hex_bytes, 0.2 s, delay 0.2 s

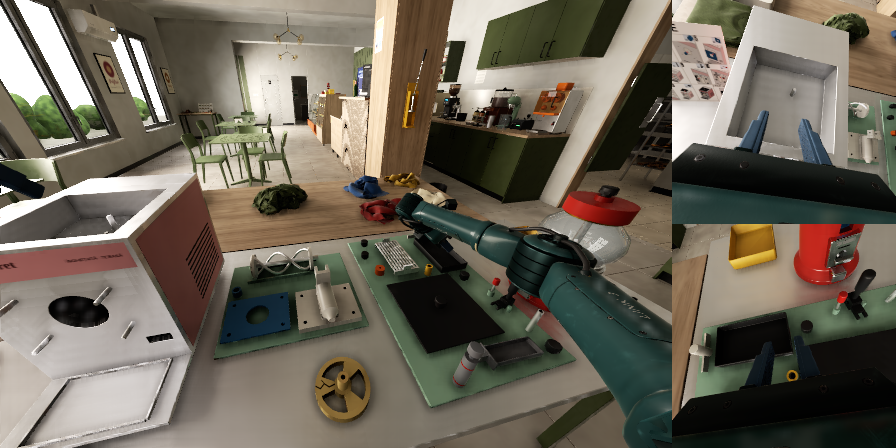R 339 406 573, 68 71 18, 25 1 -97, 29. L -471 120 303, -13 77 63, 98 0 20, 43. Base. Camera 532, 0 50 87, 100 0 0

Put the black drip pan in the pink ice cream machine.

7AD7FC8A8800800800BC78008008008008008009C0800800800
